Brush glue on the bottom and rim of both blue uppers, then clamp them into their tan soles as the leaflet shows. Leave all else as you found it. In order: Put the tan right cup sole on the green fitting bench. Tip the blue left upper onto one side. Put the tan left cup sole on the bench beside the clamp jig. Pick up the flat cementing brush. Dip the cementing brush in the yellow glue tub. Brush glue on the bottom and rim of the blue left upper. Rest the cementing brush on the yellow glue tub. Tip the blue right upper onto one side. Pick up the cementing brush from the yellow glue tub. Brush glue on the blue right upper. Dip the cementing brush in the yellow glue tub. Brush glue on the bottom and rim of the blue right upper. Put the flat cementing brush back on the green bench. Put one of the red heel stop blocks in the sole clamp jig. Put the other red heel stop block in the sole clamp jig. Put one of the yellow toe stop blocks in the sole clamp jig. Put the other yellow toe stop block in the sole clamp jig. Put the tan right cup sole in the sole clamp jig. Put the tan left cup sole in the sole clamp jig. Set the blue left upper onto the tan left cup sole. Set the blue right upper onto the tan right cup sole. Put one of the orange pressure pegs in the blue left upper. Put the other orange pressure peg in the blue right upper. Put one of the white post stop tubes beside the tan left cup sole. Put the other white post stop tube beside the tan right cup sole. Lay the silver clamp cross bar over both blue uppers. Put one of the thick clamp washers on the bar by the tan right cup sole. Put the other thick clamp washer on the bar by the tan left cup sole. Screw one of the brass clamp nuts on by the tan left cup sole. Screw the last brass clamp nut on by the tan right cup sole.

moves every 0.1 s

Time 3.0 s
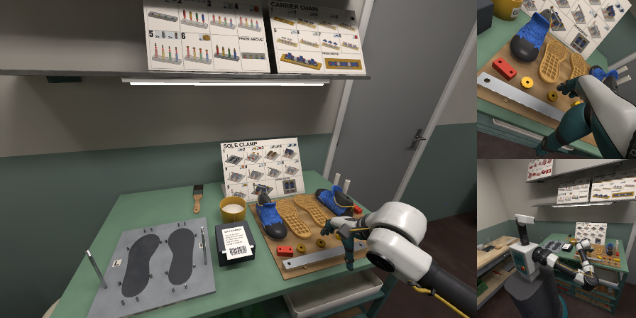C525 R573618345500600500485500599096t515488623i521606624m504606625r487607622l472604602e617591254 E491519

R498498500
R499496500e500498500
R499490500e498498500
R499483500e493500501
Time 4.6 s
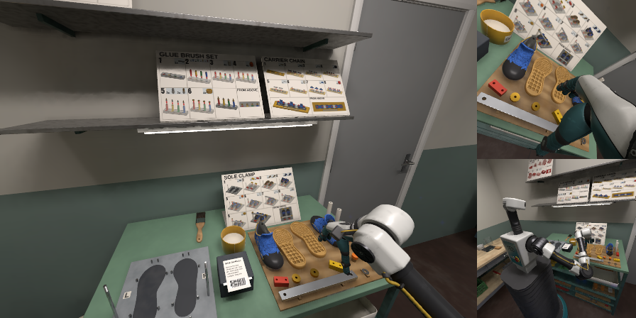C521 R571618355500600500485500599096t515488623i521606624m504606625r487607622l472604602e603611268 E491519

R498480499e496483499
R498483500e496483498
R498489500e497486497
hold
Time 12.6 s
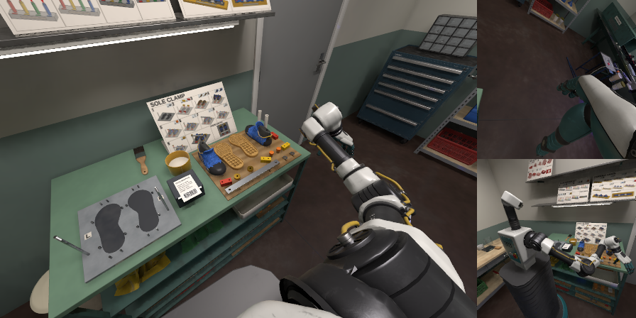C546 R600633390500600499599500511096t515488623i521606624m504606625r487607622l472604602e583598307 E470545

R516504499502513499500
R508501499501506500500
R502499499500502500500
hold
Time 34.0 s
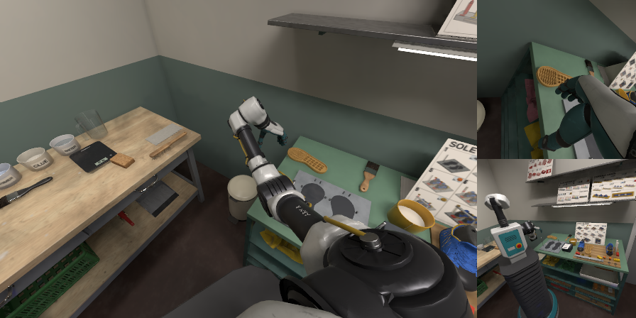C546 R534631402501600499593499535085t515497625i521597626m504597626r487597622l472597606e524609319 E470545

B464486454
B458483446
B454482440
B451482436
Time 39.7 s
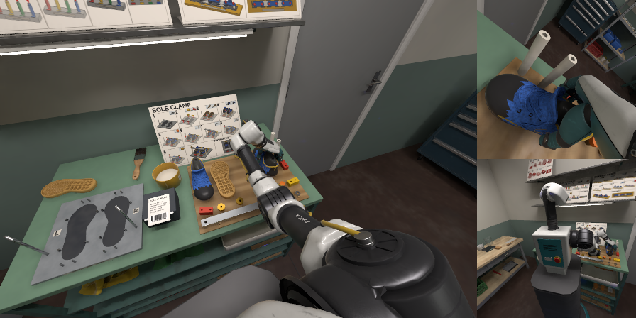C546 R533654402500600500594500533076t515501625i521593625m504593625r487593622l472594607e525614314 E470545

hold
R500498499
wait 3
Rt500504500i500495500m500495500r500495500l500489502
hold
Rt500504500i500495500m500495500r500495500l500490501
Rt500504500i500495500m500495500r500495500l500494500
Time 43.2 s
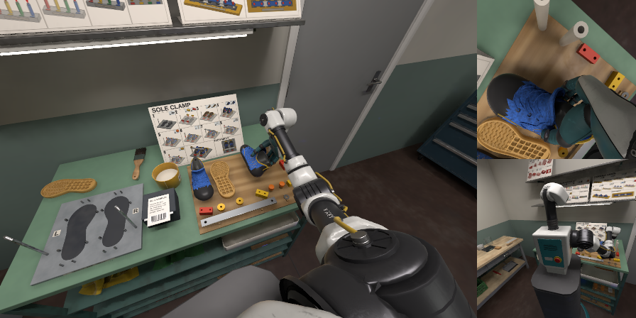C546 R519644391423561479558579517056t516510624i521581626m504581625r487581621l473579609e552609316 E470545

R487512489493502523500
R490518493495501517500
R491517496497501513500
R494510497498500508500
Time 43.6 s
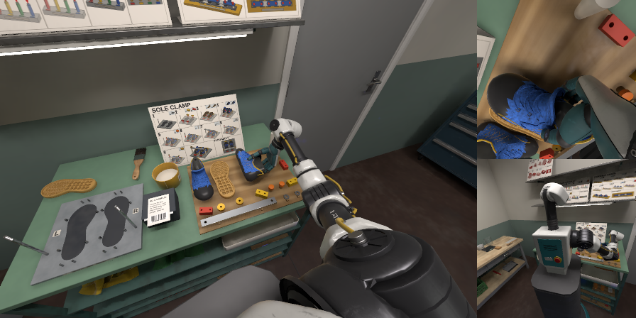C546 R514650388410537476536593509055t516510624i521581626m504581625r487581621l473579609e556610315 E470545

R497503498t499532494m501491499r501496500l499499500
hold
hold
hold
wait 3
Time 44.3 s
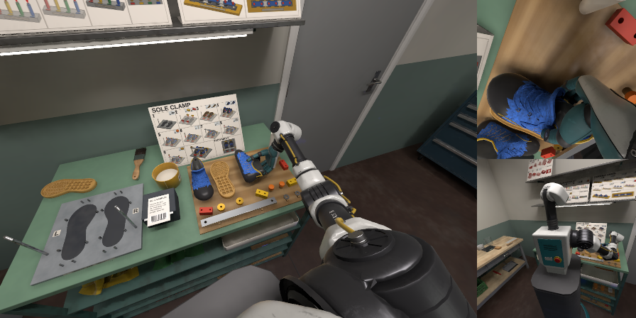C546 R513652388409534476533594508055t516511625i521581626m504581625r488582622l472579609e555610315 E470545

R499498498
hold
Rt498531494i499482497m501490498l500498500
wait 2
R500498498
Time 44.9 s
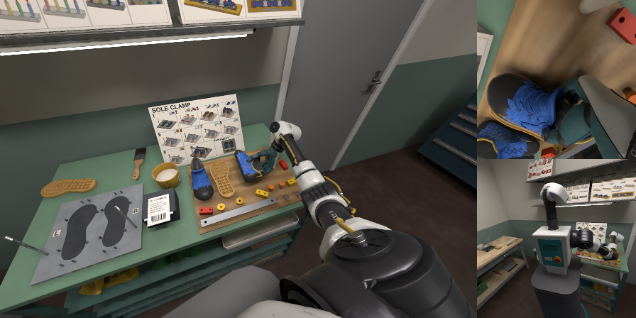C546 R513652388409534476533594508055t516511625i521581625m504581625r488582622l472579609e555610315 E470545

R500500498
R500502498
R500503499
R500503499
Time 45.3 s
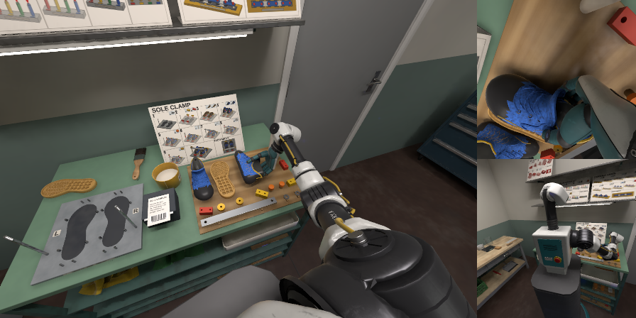C546 R513654388409534476533594509056t513510624i521580625m504581625r488582622l472580609e555610315 E470545

R500497498
R500495498
hold
hold
hold
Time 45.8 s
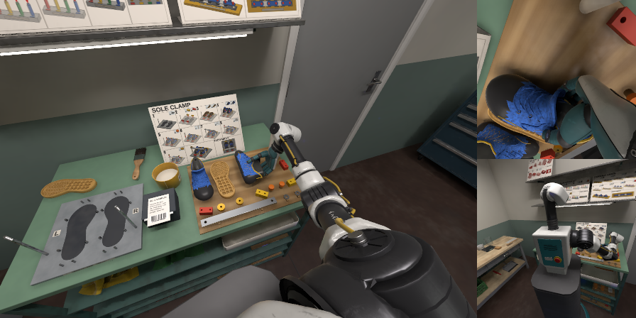C546 R513653388409534476533594508056t514510625i521581625m504581625r488582622l472580609e555610314 E470545

Rt502532494l501497500
R499497499t501526496i499487498m500492499r500497500l501498500
Rt500510500i500495500m500497500r500499500l500499500
Rt499499500i500501500m500501500r500501500l500501500
Rt499497500i500503500m500503500r500503500l500503500
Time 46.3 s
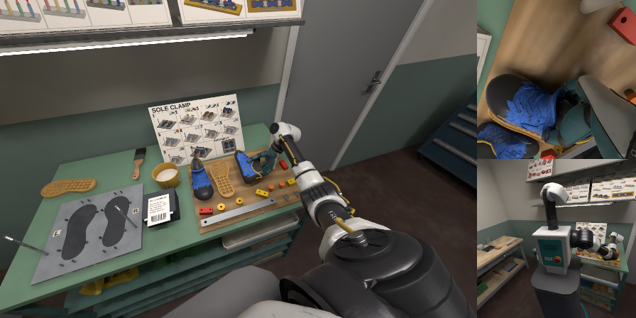C546 R513653388409534476533594509059t514509625i521582625m504583625r488583622l472580609e555610315 E470545

Rt500495500i500504500m500505500r500505500
Rt501495500i500506500m500506500r500506500l500511499
Rt501497500i500504500m500504500r500504500l500507500
Rt501500500r500501500l501503500
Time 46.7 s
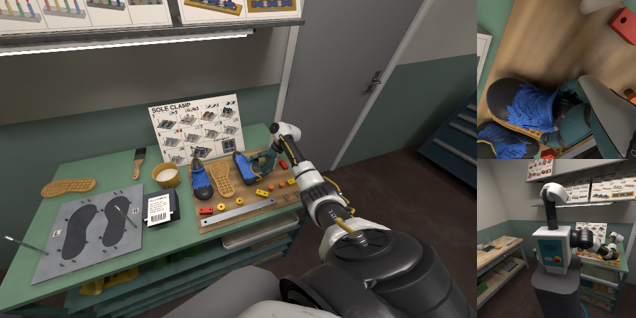C546 R513653388409534476533594509069t514504625i521588625m504589625r488590622l472590609e555610315 E470545

Rm500499500r500499500l501498501
Rr500498500l500499501
Rt500501500
R500497498r500497499l500502500
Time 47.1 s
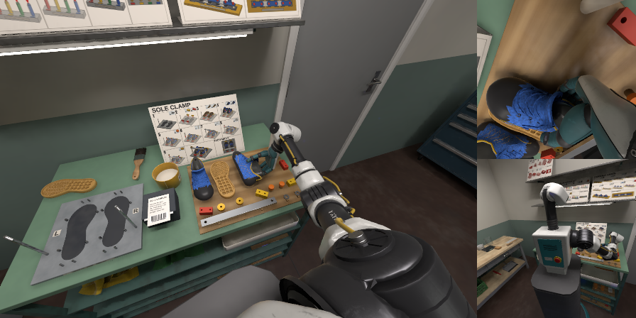C546 R513653388409534476533594509068t515505625i521588625m504588626r488589622l473589609e555610315 E470545

hold
R508497500501500499500
R516498503501500497500r500498500
R522498505501500495500
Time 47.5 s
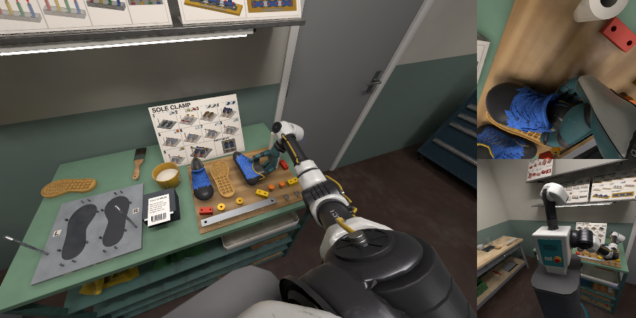C546 R517653390410537476536593509068t515505625i521588625m504588626r488588621l473588609e556609315 E470545

R523497505501500495500
R523496504501500495500
R522496504502500495500r500500501
R521494504502500494500
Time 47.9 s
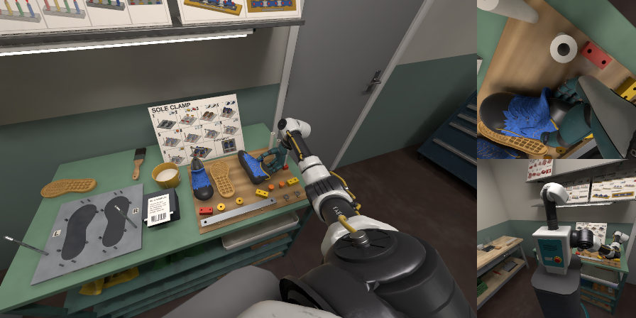C546 R527653392413544477542590511067t515506625i521588625m504588626r488589622l473588609e558606317 E470545

R522492504502500492500
R516487503503500488500r500498500
R509483501504500484500
R503482499504500485500
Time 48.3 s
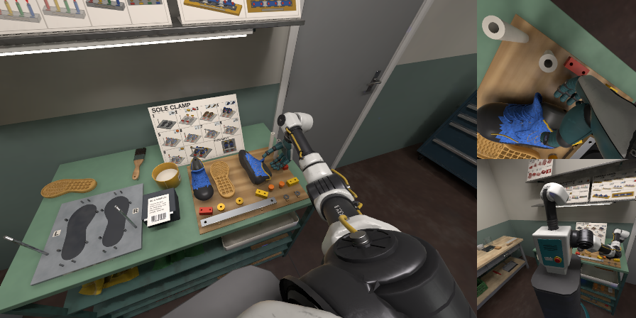C546 R534648394423560479558580515067t515506625i521588625m504588626r488587622l473588609e559605317 E470545

R501485498504500488500r500501500
R500491498502500493500
hold
R500498499
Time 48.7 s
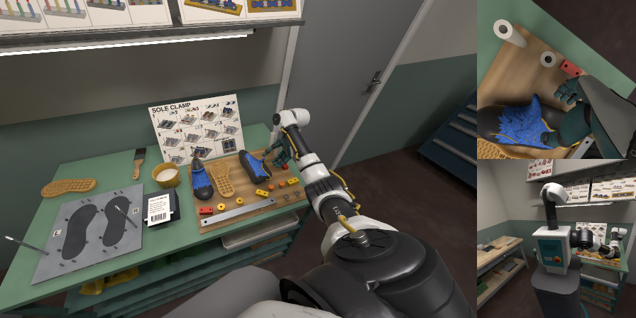C546 R534646394428567481564575517067t515506625i521588625m504588626r488588622l473588609e558606317 E470545

hold
hold
R499491498
R500485498
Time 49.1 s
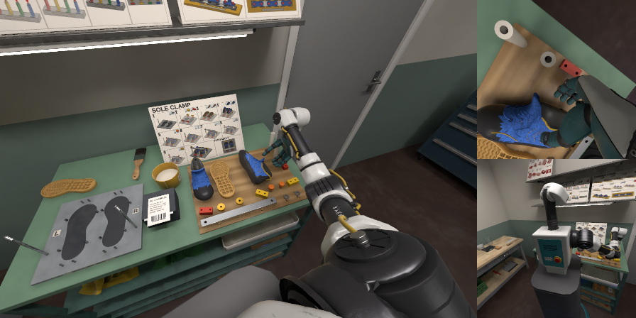C546 R534644394428566481564575517067t515506625i521588625m504588626r488588622l473589609e558606317 E470545

R500482499
R500484499
R499490498
hold
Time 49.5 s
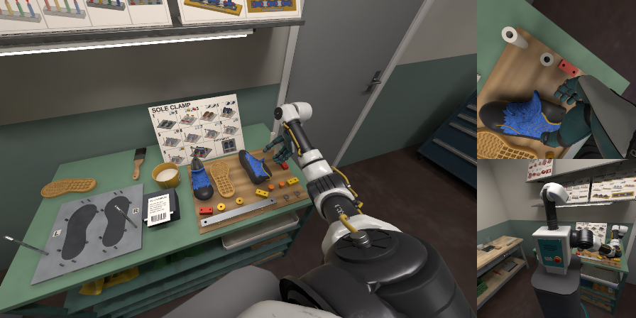C546 R534640394428567481564575517067t515506625i521588625m504588626r488588622l473589609e559605318 E470545

hold
hold
R498498501504497499500t500510500i500488500m500488500r500489500l499490500
R495498503509492498500
R491499505514487498500t500510500i500488500m500488500r500488500l499491499
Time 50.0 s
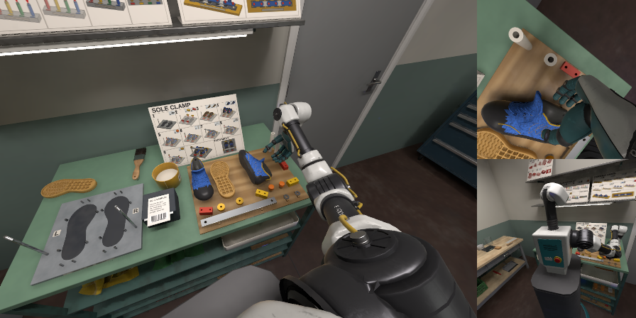C546 R533640395430569481564573525052t515512625i521579625m504579626r488580622l473580610e559605317 E470545

R486499507518484497500t500510500i500488500m500487500r500488500l500492499
R474495512521487496500t500510500i500488500m500487500r500487500l500489500
R460491514521495497500t500510500i500487500m500487500r500487499l500488500
R449488514515508499500t500512500i500489500m500494500l500488500
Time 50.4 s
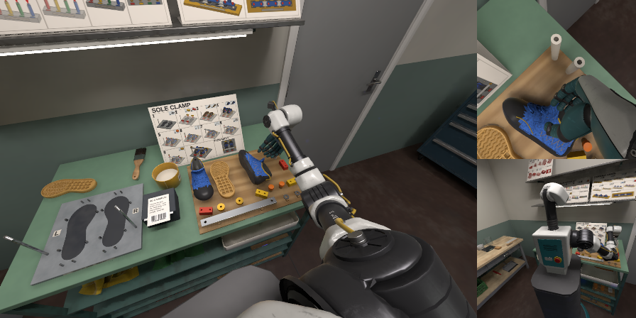C546 R523639400436576490561559553026t515524625i521565626m504564626r488565622l472568609e553611314 E470545

R444488511509521501500t500512500i500494500m500494500r500494500l500495500
R443491505503531502500t500503499i500497499m500497499r500496500l500495500
R448497496500536500500t501511496i500492498m500493498
R456505485500537493500t500505498i500497499m500498499
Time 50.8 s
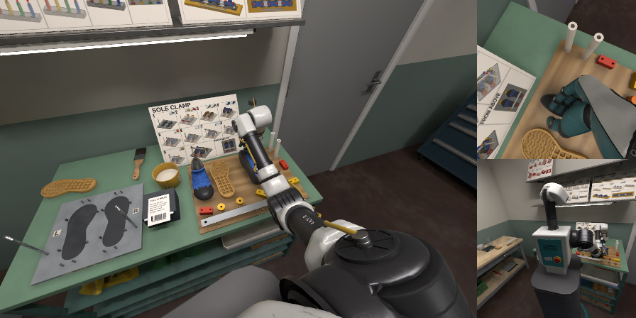C546 R501636404437575520577556530009t515534624i521557625m504558625r488559622l472561609e528616313 E470545

R466513474501533484500t501513496i500494498m500497499
R477521463501520474500t502517494i499493497m500497498
R485525456498506467500t502517494i499492497m500496498
R486520458491493468500t499493503i500504501m500502501
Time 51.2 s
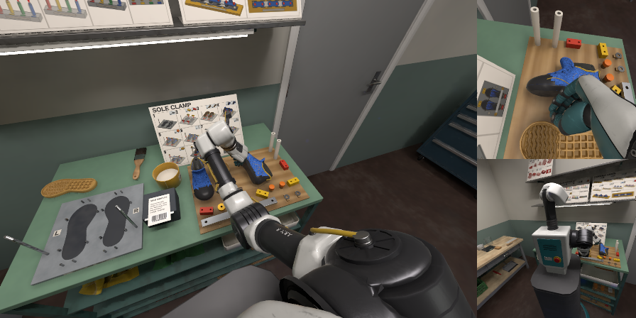C546 R492645392474590536596527504000t515545621i521554624m504554623r488558621l472560609e505619301 E470545

R483509467485484473500t500496502i500500501m500502502
R478496477482481480500t500491503i500503501m500504502
R474488484482482487500m500502501
R477485490485487493500
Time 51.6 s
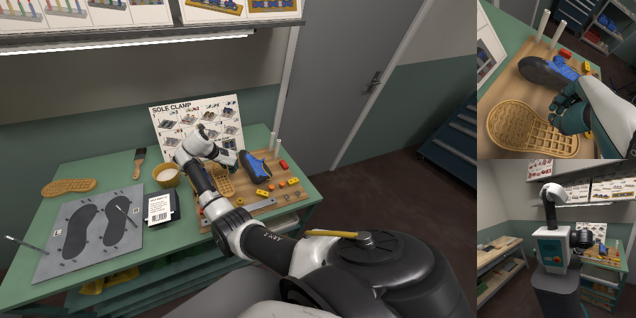C546 R484645380497599510597500525004t515538624i521557625m504557625r488558621l472560609e494615298 E470545

R483488493489491497500
R491492495494495499500
hold
hold
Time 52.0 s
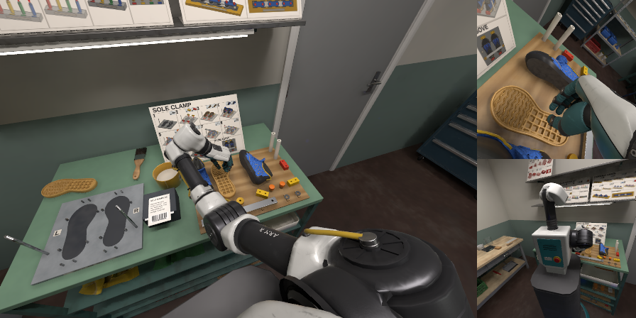C546 R480642378500600500594500533006t515536624i521557625m504557625r488558621l472560609e490611299 E470545

R500499499
hold
R499505499
R500517499
R500527499
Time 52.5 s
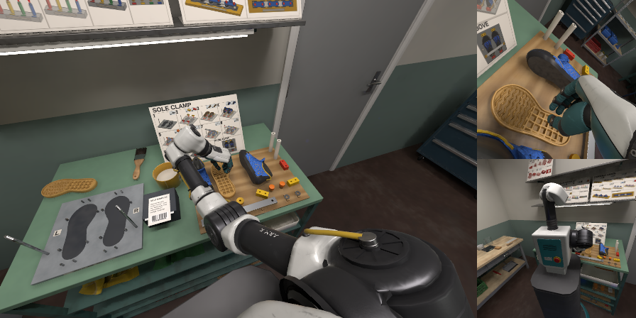C546 R480646378500600500594501533006t515536624i521557625m504557625r488558621l472560609e491612299 E470545

R500530500
R499527500
R499523499
R502515499
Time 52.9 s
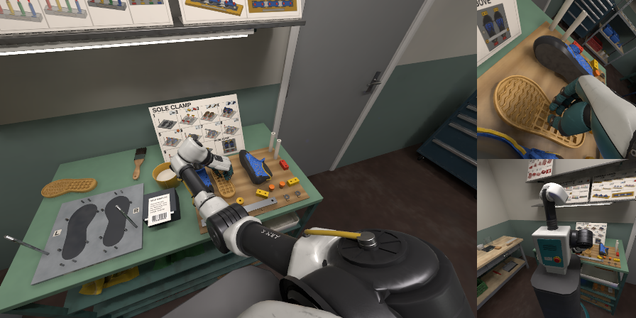C546 R480658379500600500594500533006t515536624i521557625m504557625r488558621l472560609e492613299 E470545

R506508500
R509502502
R511499503
R512498503
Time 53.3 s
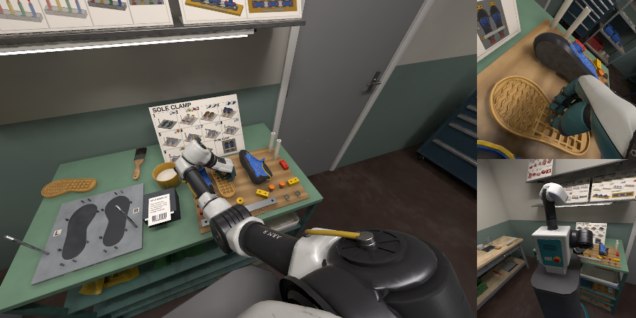C546 R483660380500600500594500533006t515536624i521557625m504557625r488558621l472560609e494614299 E470545

R512498503
R509499502
hold
R501499499
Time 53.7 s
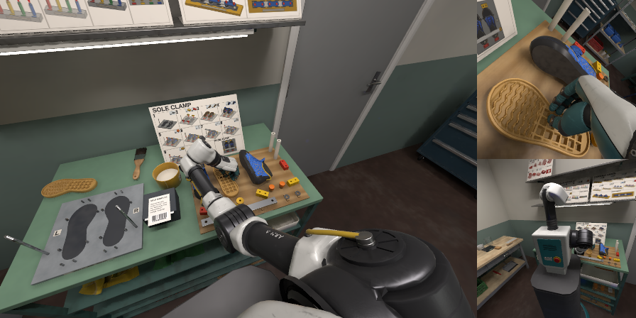C546 R487660381499600500594501533005t515536624i521556625m504557625r488558621l472560609e496615300 E470545

Ri501502501
hold
R500497499i501503501m500502501
R499490498
R497481498i500503501
R495472497i500501500m500499500
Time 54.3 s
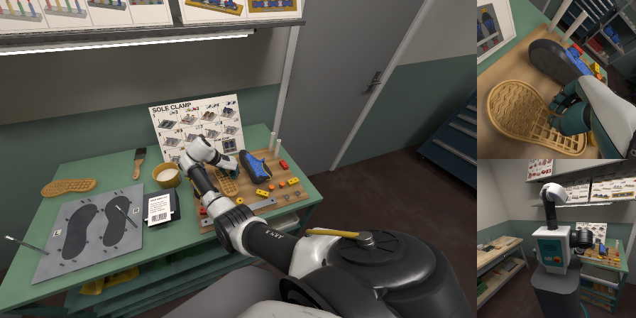C546 R486657381499600500594501533007t515536624i522559626m504558626r488558621l472560609e496615299 E470545

R495466497i499499499
R496468496
R497475496i500499500
R499486497
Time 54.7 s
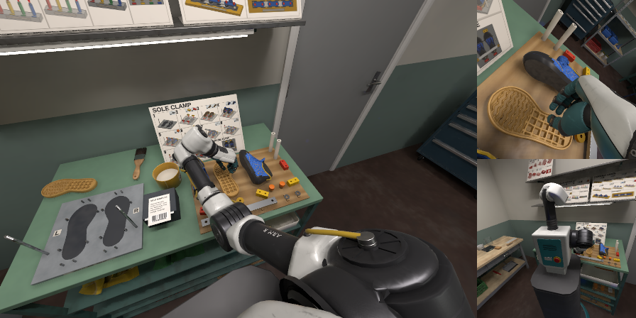C546 R485645380499600500594500533006t515536624i521558625m504557626r488558621l472560609e494613300 E470545

hold
hold
hold
hold
Rt500488500i500512500m500511499r500512500l501509500
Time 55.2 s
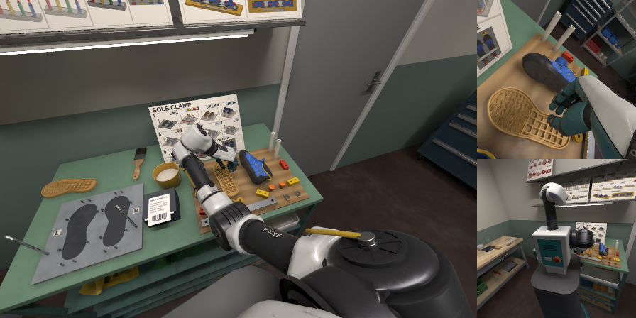C546 R485644380499600500594501533007t515536624i521558625m504557626r488559621l472560609e494613300 E470545

Rt500476500i500521500m500524500r500519500l500523500
R499498499t500466500i500531500m500529500r500533500l500532498
Rt500474500i500526500m500522501l500523498
Rm500516500r500516500
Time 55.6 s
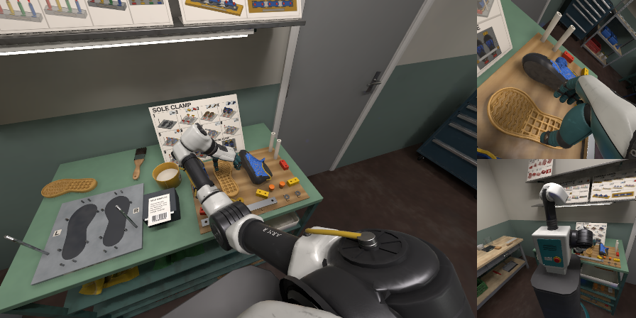C546 R485644380500600500594501533072t515503625i521591626m504588626r487591622l473592608e494613300 E470545

hold
Rr500502500l500502499
R500498498
R498505497
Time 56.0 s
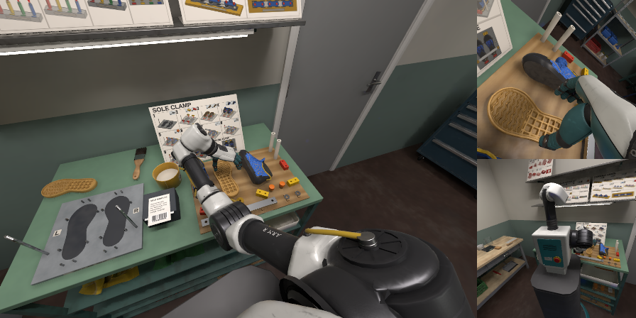C546 R485644380499600500594501533079t515500624i521593626m504594626r487594622l473594607e494613300 E470545

R494518496500499500500l500500501
R493528496500498500500
R494532496500498500500l500501500
R496530497
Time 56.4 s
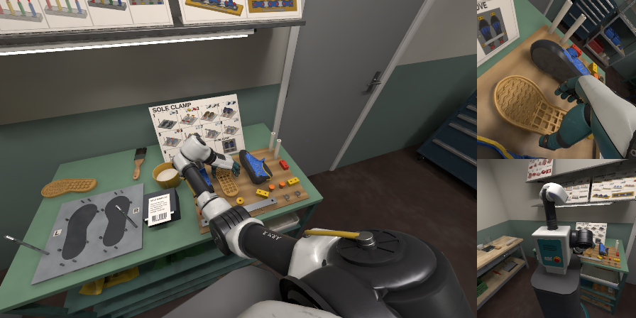C546 R482656379500600499594501535079t515500624i521593626m504594626r487595622l473594608e494615298 E470545

R498526498
R500518499
R500508499
hold
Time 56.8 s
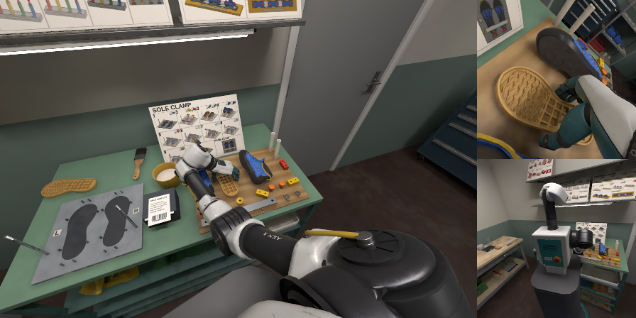C546 R482663379499600500594501535080t515500624i521594626m504594626r487595622l473595607e494615298 E470545

hold
Rt500504500i500501500m500496500r500496500l500496502
hold
Rt500504500m500496500r500496500
Rt500504500m500495500r500501500l500493501
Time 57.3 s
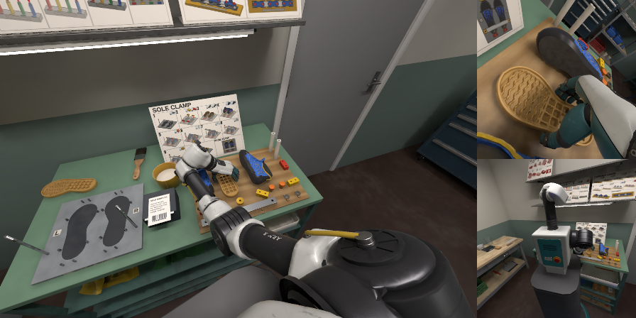C546 R482663379499600500594501535074t515504624i521595626m504590626r487591622l473591608e494615298 E470545

Rt500504500l500493501
Rt500504500m500495500l500494500
Rt500501500m500501499l500495500
Rt500510500i500495501m500497499r500499500l500504500
Rt501522498i499488501m500494499r500498500
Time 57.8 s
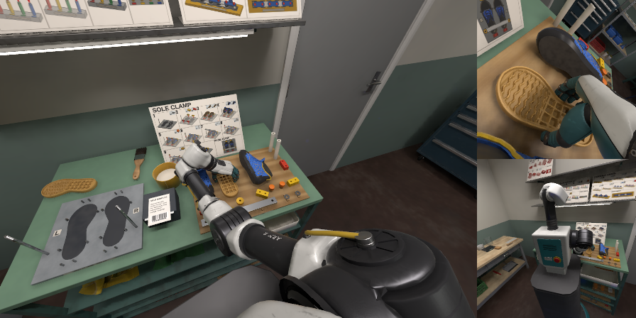C546 R482663379499600500594501535068t515508625i521594626m504589625r487592622l473586609e494615298 E470545

Rt502531496i499484501m500490499r500496500
Rm500489499r500496500
Rt502529495i500483500m500487498r500496500l500498500
hold
Rr500496500
Rt501530495
hold
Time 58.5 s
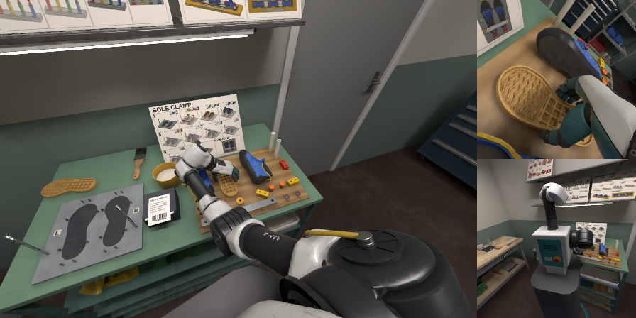C546 R482663379499600500594501535066t515509624i521592626m504588625r487590622l473586609e494615298 E470545

R500492499
R500479499
R503466502501499500500
R510457508500496500500
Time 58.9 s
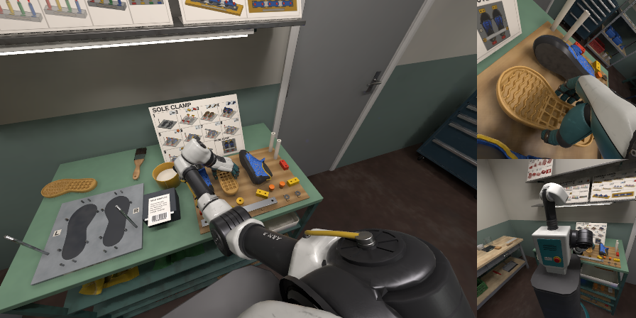C546 R482656379499600500593501536066t515509625i521592626m504588625r487590622l473586609e494615298 E470545

R519452515500494499500
R525448521500492500500
R528447524500491500500
R528447524500491500500
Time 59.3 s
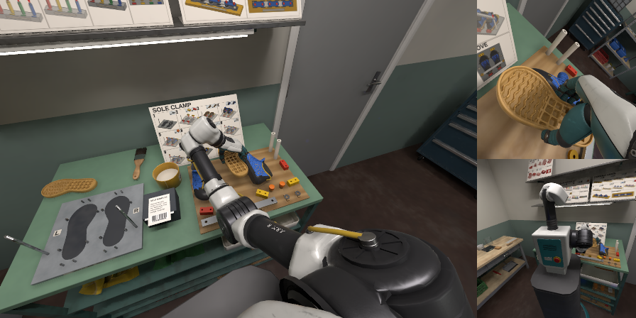C546 R492636388499600500589501546066t515509625i521592626m504588625r487590622l473586609e498612305 E470545

R525453520500492500500
R519462515501494500500
R512475509501496500500
R505488503
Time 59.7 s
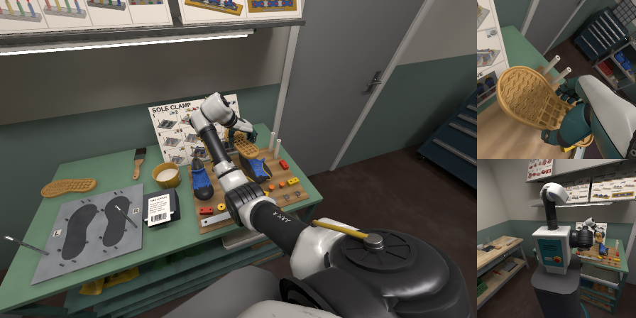C546 R500621395499600500584501554066t515509625i521592626m504588625r487590622l473586609e503607313 E470545

hold
R499498498
hold
hold
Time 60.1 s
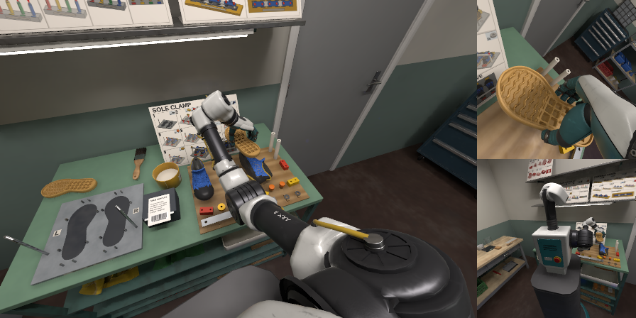C546 R501620395499600500584501554066t515509625i521592626m504588625r487590622l473586609e503607313 E470545

B500506503
B501516508
B502528513
B502539518
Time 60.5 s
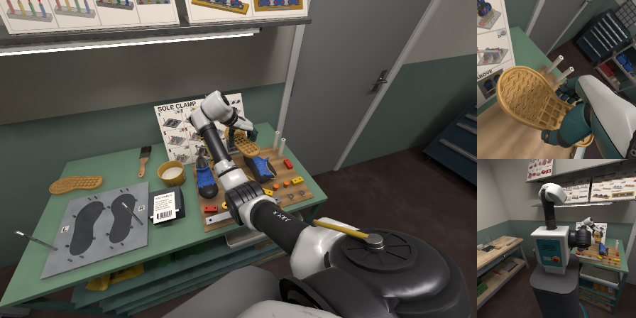C546 R499620394498600500584501554066t515509625i521592626m504588625r487590622l473586609e500607312 E470545

Rt500530495m501488499 B502549522
B502555525
B502561528
B502564530
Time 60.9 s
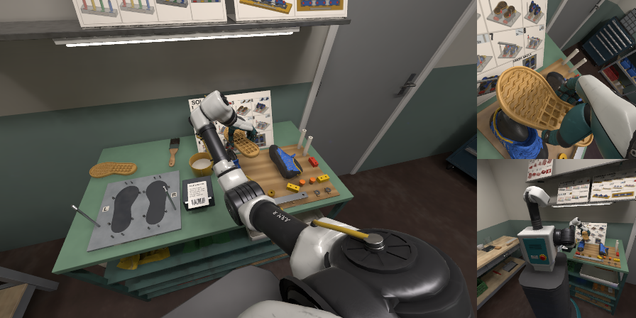C546 R500620394499600500584501554066t515509625i521592626m504588625r487590622l473586609e502607313 E470545

B502566531
B502564530
B502561528
B502556526
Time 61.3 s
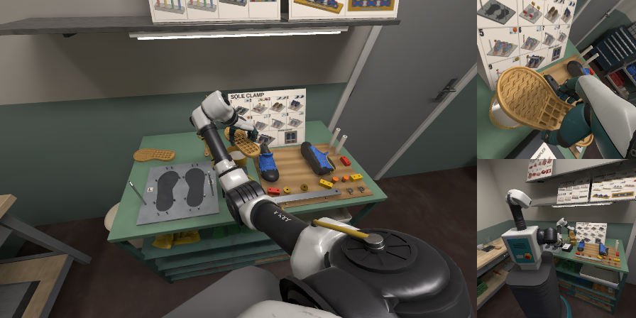C546 R501620395499600500584501554066t515509625i521592626m504588625r487590622l473586609e504607313 E470545

B502549523
B501540519
B501529514
B501518508
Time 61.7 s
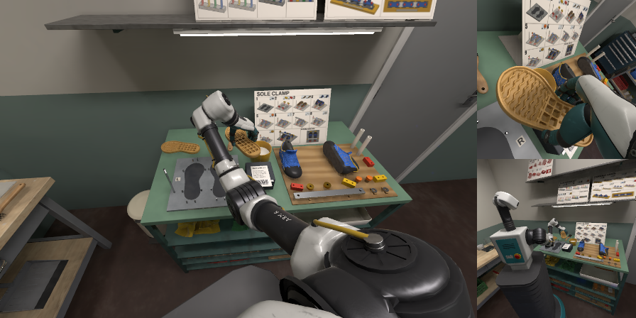C546 R502620395499600500584500554066t515509625i521592626m504588625r487590622l473586609e505607314 E470545

B501508503
B503507504
B509514509
B515525515
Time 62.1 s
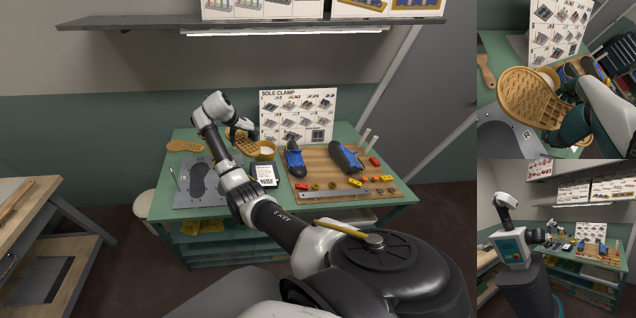C546 R500620395498600500584502554066t515509625i521592626m504588625r487590622l473586609e500607313 E470545

B520535521
B525544526
B528550530
B531554533
